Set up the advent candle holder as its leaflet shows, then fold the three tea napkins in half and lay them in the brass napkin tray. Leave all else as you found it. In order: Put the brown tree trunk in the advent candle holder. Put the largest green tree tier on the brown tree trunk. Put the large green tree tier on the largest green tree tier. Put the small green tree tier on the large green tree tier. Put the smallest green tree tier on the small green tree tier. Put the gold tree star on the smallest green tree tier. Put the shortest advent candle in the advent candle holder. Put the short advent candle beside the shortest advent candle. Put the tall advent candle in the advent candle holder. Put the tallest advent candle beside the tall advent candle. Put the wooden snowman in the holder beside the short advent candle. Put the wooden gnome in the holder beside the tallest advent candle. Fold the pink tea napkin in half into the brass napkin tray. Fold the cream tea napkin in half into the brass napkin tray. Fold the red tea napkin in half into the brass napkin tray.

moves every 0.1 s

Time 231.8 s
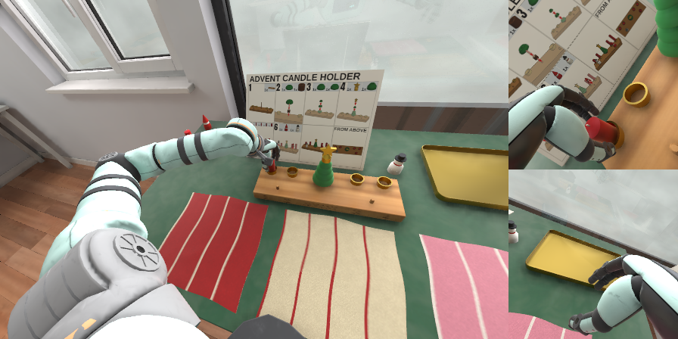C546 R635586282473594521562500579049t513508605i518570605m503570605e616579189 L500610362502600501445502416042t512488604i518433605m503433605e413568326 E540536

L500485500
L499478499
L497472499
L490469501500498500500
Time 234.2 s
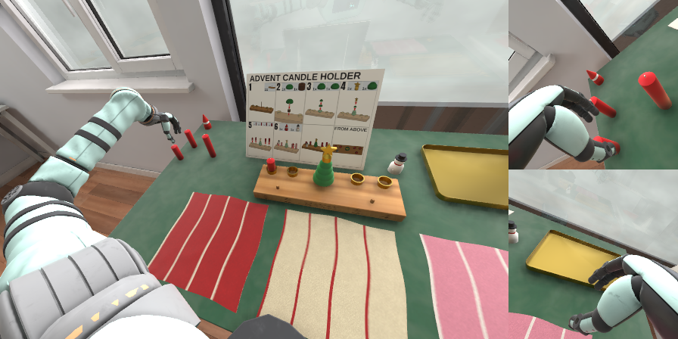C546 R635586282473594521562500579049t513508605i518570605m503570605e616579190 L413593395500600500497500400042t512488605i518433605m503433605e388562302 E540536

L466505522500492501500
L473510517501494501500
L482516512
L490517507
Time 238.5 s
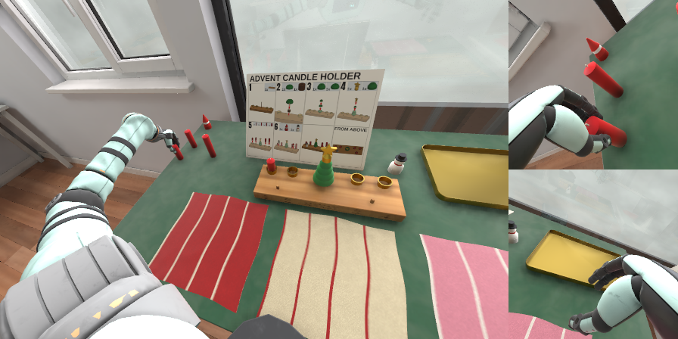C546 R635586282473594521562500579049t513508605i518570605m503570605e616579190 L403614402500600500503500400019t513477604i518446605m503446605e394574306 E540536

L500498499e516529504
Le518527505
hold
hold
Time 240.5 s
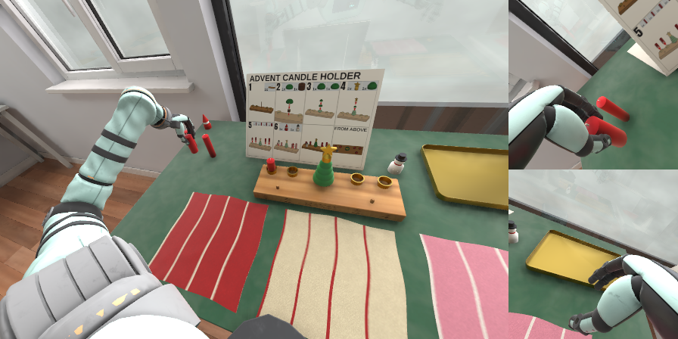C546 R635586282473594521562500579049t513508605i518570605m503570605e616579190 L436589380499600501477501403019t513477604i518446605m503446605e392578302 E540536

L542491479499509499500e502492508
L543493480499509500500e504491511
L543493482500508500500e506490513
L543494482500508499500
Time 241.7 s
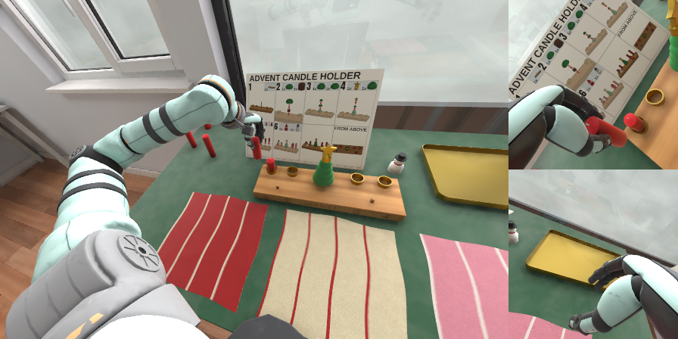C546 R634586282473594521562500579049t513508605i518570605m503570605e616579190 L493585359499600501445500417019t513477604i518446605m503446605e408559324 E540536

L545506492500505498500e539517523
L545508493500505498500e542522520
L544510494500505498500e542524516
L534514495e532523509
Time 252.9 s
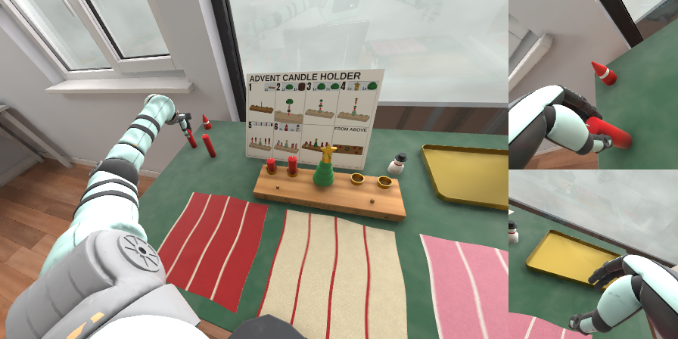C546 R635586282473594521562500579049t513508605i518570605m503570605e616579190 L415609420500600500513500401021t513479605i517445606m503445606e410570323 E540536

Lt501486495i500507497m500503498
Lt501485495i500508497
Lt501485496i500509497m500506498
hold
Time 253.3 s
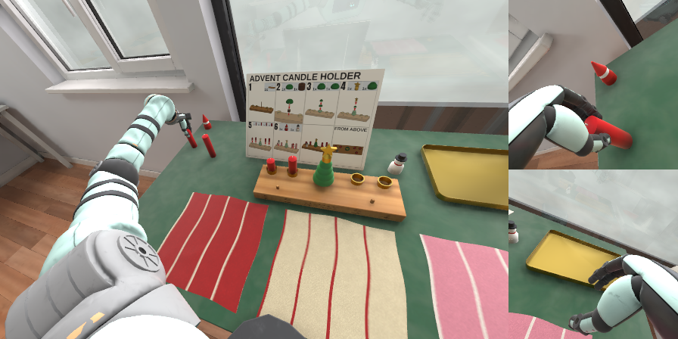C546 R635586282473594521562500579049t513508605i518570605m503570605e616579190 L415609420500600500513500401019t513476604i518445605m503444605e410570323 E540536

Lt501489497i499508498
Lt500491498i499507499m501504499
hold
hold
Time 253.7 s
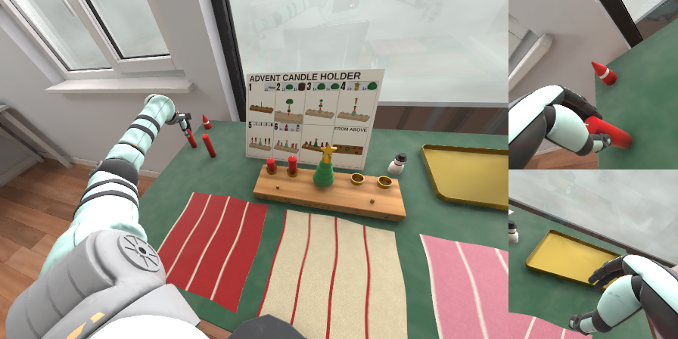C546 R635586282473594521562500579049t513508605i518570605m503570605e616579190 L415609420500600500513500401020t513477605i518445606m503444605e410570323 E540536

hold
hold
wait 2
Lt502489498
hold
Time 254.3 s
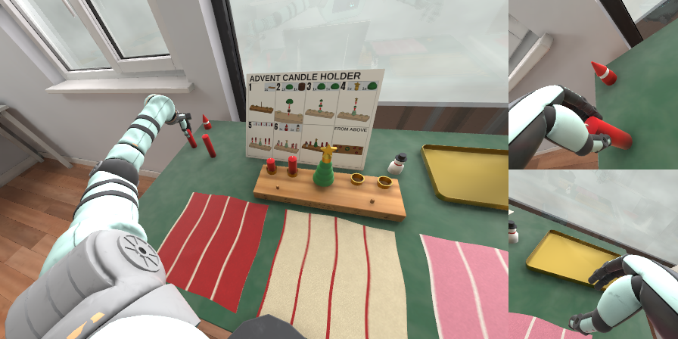C546 R635586282473594521562500579049t513508605i518570605m503570605e616579190 L415609420500600500513500401020t513477605i518445606m504444605e410570323 E540536

hold
L501497498e504505502
Le509513503
Le514518503
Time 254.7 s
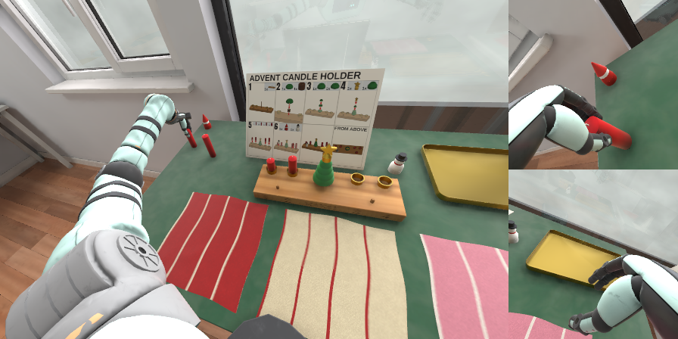C546 R635586282473594521562500579049t513508605i518570605m503570605e616579190 L415609420500600500513500401020t513477605i518445606m504444605e411573323 E540536

Le517518504
Lt501488496i500507497m500505498e518516505
L500498498t501486496i500509497
L500498498t501485495e507505503
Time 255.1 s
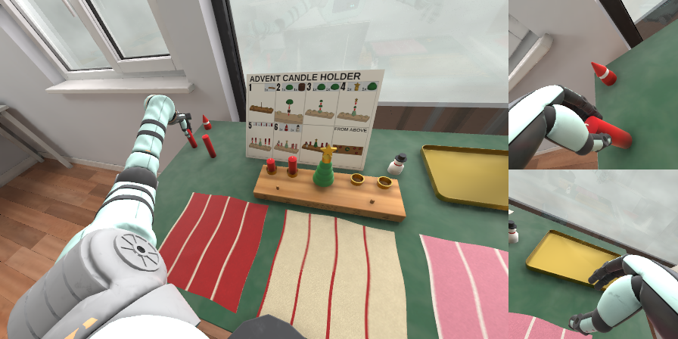C546 R635586282473594521562500579049t513508605i518570605m503570605e616579190 L415609420500600500512500401019t513477605i518446605m503445605e417579324 E540536

Lt501490497i499506498m500504499e505502503
L500498499500500500500
hold
hold
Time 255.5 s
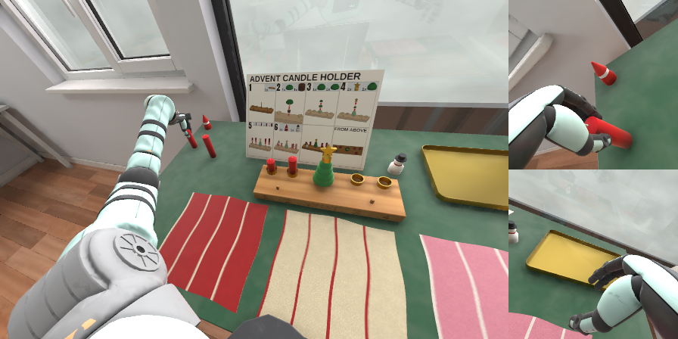C546 R635586282473594521562500579049t513508605i518570605m503570605e616579190 L415610420500600500512500401019t513477605i518445605m503445605e418580325 E540536

L500496498
L500494498
L500491498
L500487497
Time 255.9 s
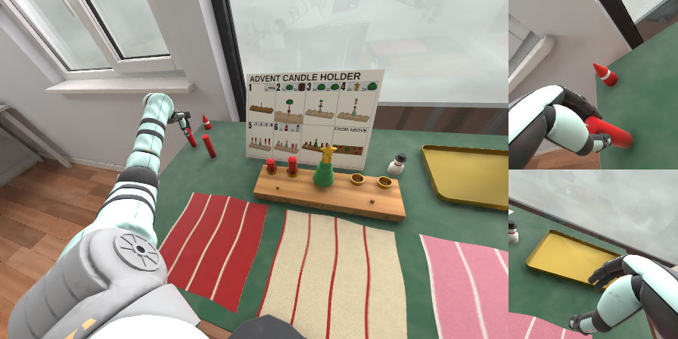C546 R635586282473594521562500579049t513508605i518570605m503570605e616579190 L415608420500600500512500401019t513477605i518445605m503445605e418579325 E540536

L500479496
L500472493500501500500
L504471482500504500500
L508473470500507500500
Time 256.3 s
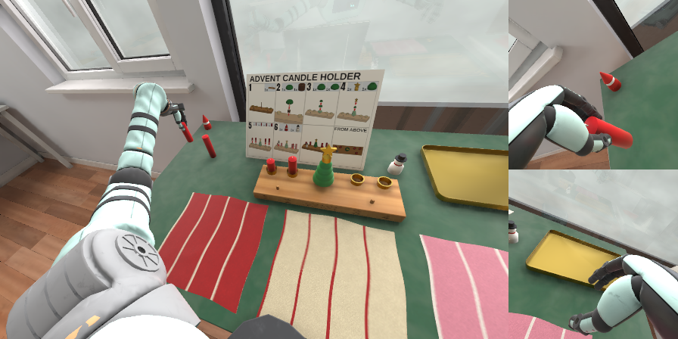C546 R635586282473594521562500579049t513508605i518570605m503570605e616579190 L415598416500600500510500400019t514477605i517445605m503445605e414578323 E540536

L511479461500509500500t500488497i500508498m500505498
L513486457499510500500t500486496
L516489457499511500500i500509498
L520491459499511499500m501505498
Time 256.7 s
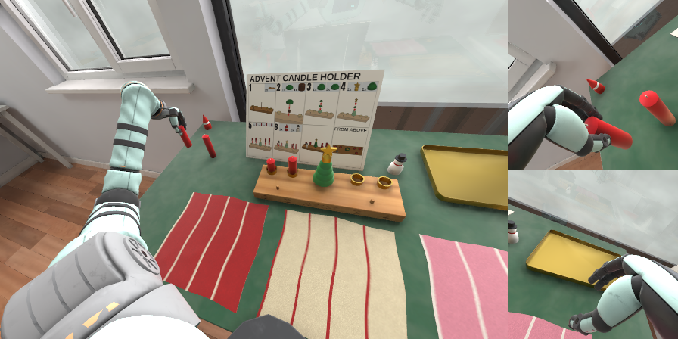C546 R635586282473594521562500579049t513508605i518570605m503570605e616579190 L422591396499600502493502400019t513477604i518446605m503445605e406585313 E540536

L525492462498511499500t501486496
L529493464498511500500
L532495467498511499500e495504493
L535496470499510499500e498503496
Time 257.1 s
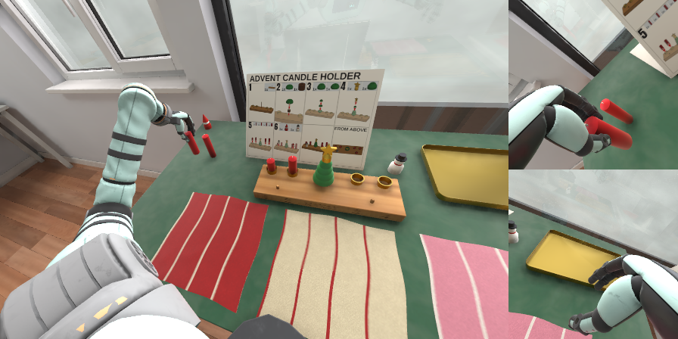C546 R635586282473594521562500579049t513508605i518570605m503570605e616579190 L435588381500600501477501403019t513477604i518446605m504445605e402588307 E540536

L538496473499510499500e499500499
L539496475499510499500e500497502
L539497476499510499500e501496505
L540497475499510499500e503495507
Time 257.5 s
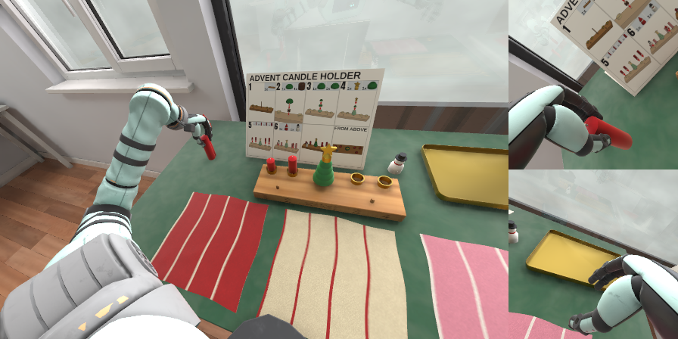C546 R635586282473594521562500579049t513508605i518570605m503570605e616579190 L450587372499600501465501406019t513477604i518446605m504445605e401587307 E540536

L540497475499510499500t502486496e505494509
L539497476499510499500e506493510
L539498476499510499500e507493512
L540497475499510499500e509492515
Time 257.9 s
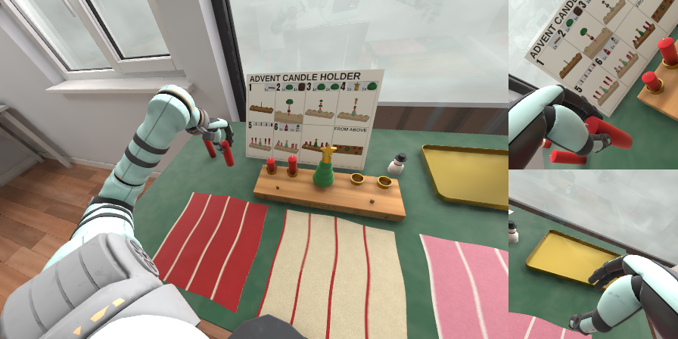C546 R635586282473594521562500579049t513508605i518570605m503570605e616579190 L468587362499600500451500413019t513477604i518446605m504445605e403584311 E540536

L540497476499510499500e512492517
L539497476500509499500e514491517
L539498475500508499500e516490518
L539498475499506499500e520489521
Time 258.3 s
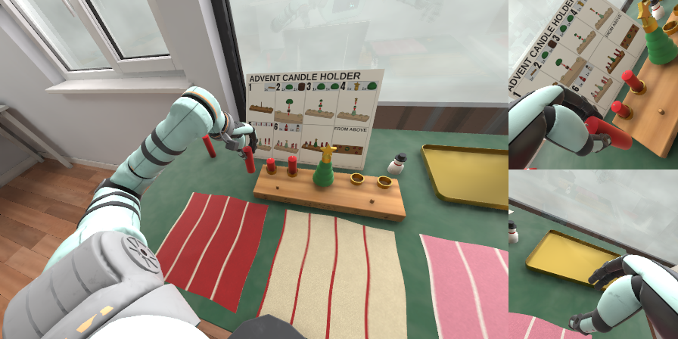C546 R635586282473594521562500579049t513508605i518570605m503570605e616579190 L488587350499600500439500420019t513477604i518446605m504445605e408579318 E540536

L539498476499505499500e525489522
L540498476e529490523
L540498476500502499500e534492523
L539499476500503499500e538495521
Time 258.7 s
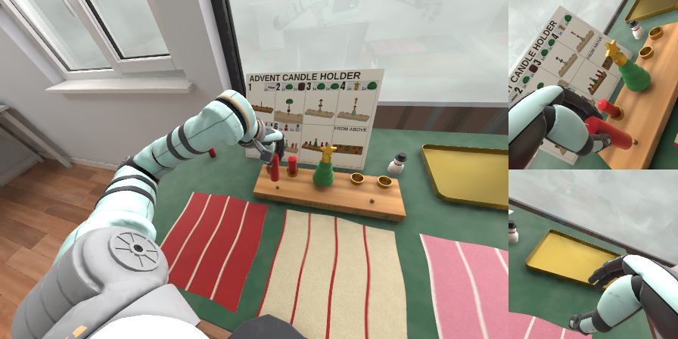C546 R634586282473594521562500579049t513508605i518570605m503570605e616579190 L505587339499600500436499423019t513477604i518446605m504445605e421574329 E540536

L539499476e542498518
L540499475499502499500t503486496i499509497e546500516
L540498476499503499500e548501513
L540499477500503499500e549502509
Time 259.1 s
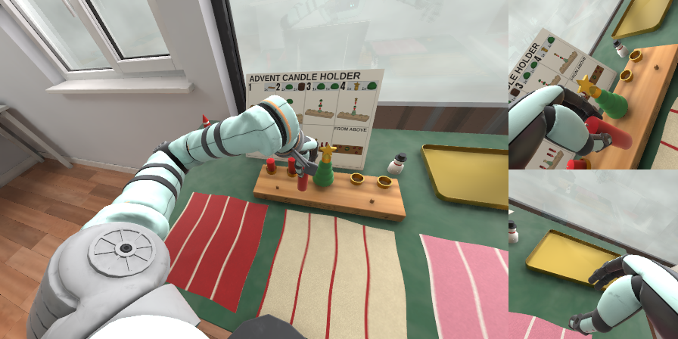C546 R634586282473594521562500579049t513508605i518570605m503570605e616579190 L522587329499600500433499425019t514477605i518446605m504445605e440572336 E540536

L542499481500501499500e550502505
L543499486500499499500e550502502
L544500492500496499500e549502498
L545500498500494499500
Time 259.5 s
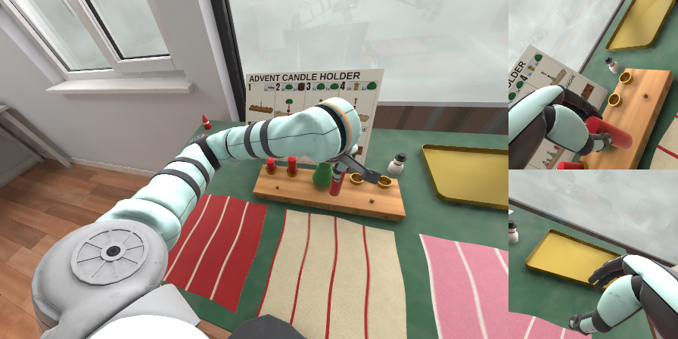C546 R634586282473594521562500579049t513508605i518570605m503570605e616579190 L542588325499600500436499423019t514477605i518446605m504445605e462572337 E540536

L545499503500493499500
L543500508500492498500
L536502518500492498500
L527503528500493498500
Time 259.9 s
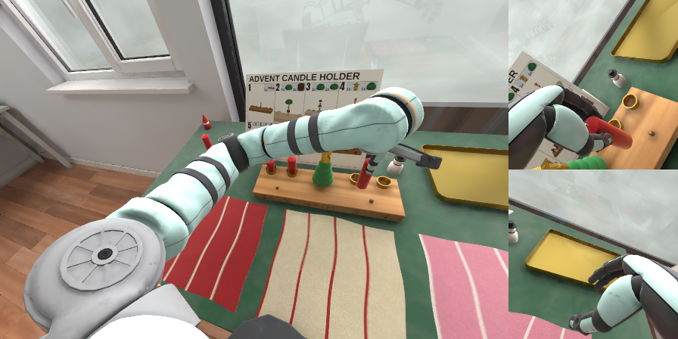C546 R634587282473594521562500579049t513508605i518570605m503570605e615579190 L558589329499600499445499417019t515477605i518446605m504445605e479571334 E540536

L515504532501495498500
L505505529501496499500
L500507520t500486496
L499509510
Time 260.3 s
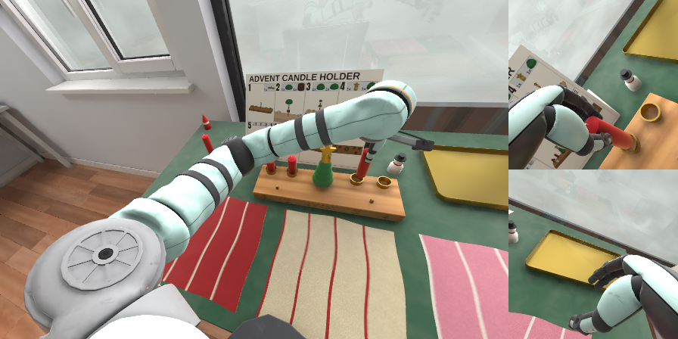C546 R634586282473594521562500579049t513508605i518570605m503570605e616579190 L563593341500600499450499414019t514477605i518446605m504445605e481572332 E540536

L499506503t500488497i499507498
Lt500490498i499506498m500504499
L499499499501500499500
hold
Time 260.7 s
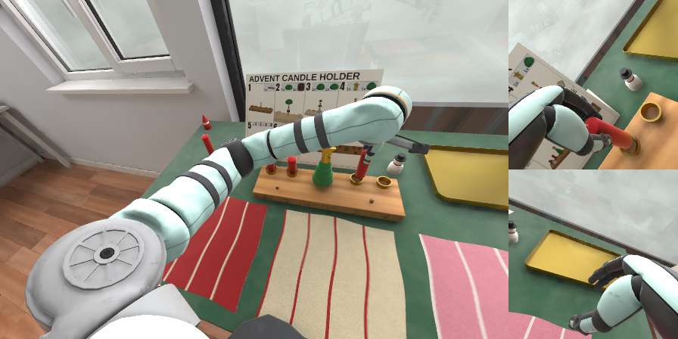C546 R634586282473594521562500579049t513508605i518570605m503570605e616579190 L563594342501600500450501414019t514478605i517446605m503445605e480574332 E540536

L498498500
hold
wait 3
L498498500
hold
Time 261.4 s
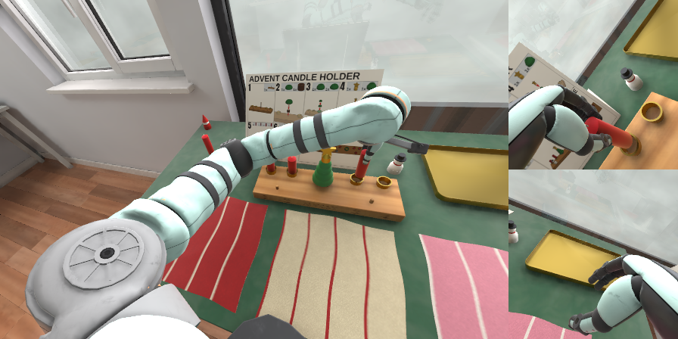C546 R634586282473594521562500579049t513508605i518570605m503570605e616579190 L563594342501600500450501414019t513478605i517446605m503445605e480574332 E540536

L498499500
hold
hold
L498499500499500502500
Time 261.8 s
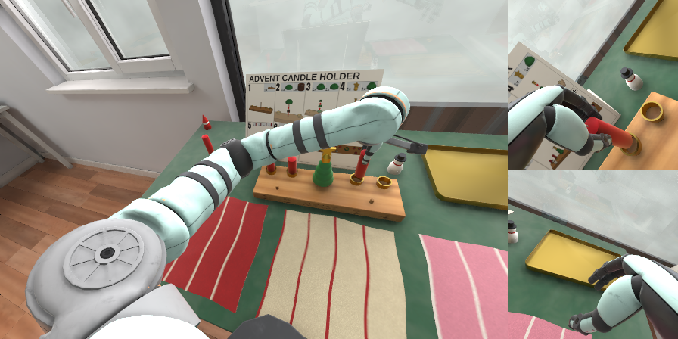C546 R634586282473594521562500579049t513508605i518570605m503570605e616579190 L562594342500600500450500414019t513478605i517446605m503445605e479574332 E540536

L498501501498500503500
L499502501499500502500
L499502499
L498502499
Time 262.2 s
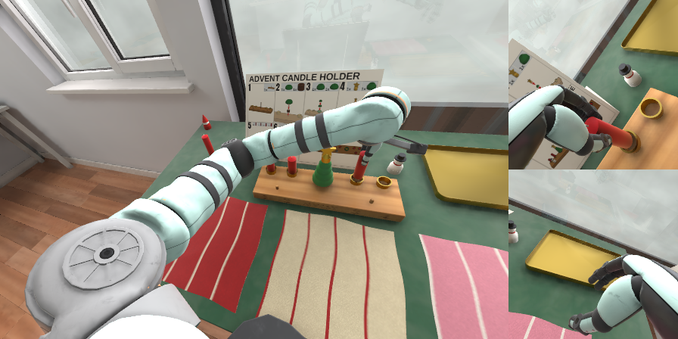C546 R634586282473594521562500579049t513508605i518570605m503570605e616579190 L562596343498600499450498414019t513478605i517446605m503445605e480574332 E540536

L498503499
L499503500
L499503500
L498503499
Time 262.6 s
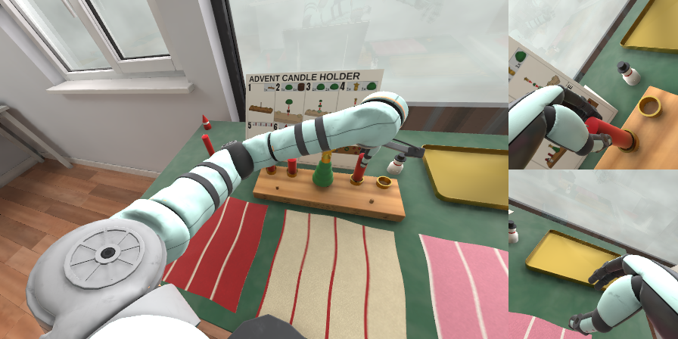C546 R634586282473594521562500579049t513508605i518570605m503570605e616579190 L562598343498600499450498414019t513478605i517446605m503445605e480575332 E540536

L498503499
L499502500
L499502500
L499503499
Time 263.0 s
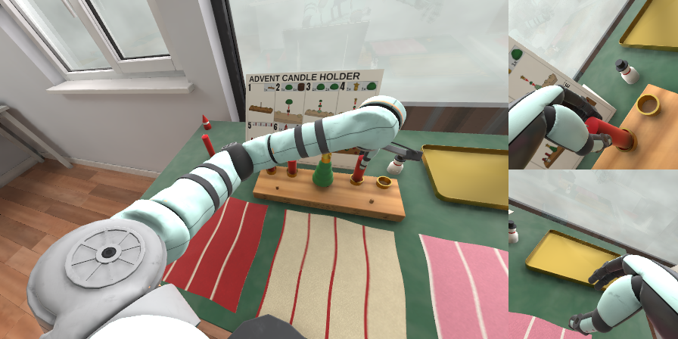C546 R634586282473594521562500579049t513508605i518570605m503570605e616579190 L562600343498600499450498414019t513478605i517446605m503445605e479576331 E540536

L499503499
L498502499
L498502499
L499501500
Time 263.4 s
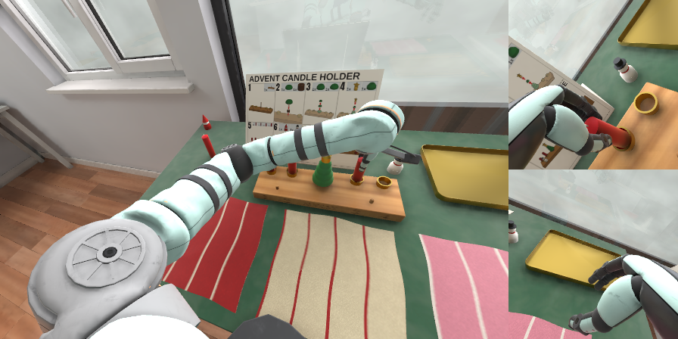C546 R634586282473594521562500579049t513508605i518570605m503570605e616579190 L562602343498600499450498414019t513478605i517446605m503445605e479577331 E540536

L499501500
L499502500t500488496
L498502500t500486496i500507498
L498502500t500485496i500508498m500505498
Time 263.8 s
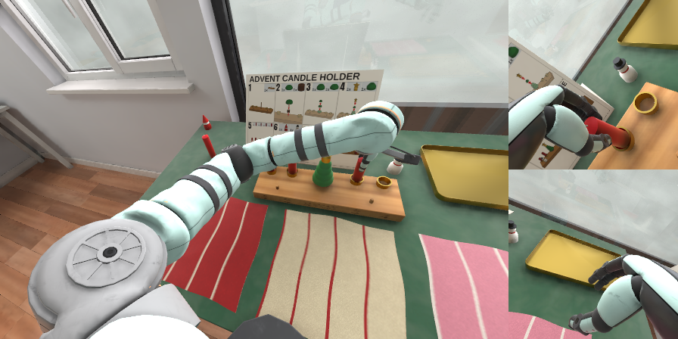C546 R635586282473594521562500579049t513508605i518570605m503570605e616580190 L562602343498600499450498414019t513477604i518446605m503446605e479577331 E540536

hold
Lt501485496
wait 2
L499500500
L499499500t500489497i499506498m501503499
Lt500496500i500502500m500501500
L498499500t500501500i500499500m500499500
